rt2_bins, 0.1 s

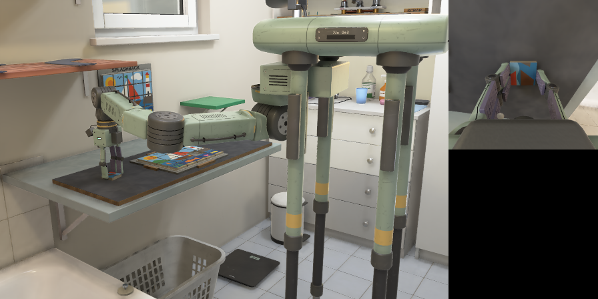R 727 182 40, 0 0 -100, -4 100 0, 47. Base. Camera -276 1239 490, 46 -85 -26, -88 -47 -2

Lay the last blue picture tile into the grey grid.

0 128 128 133 128 128 128 172 128 128 128
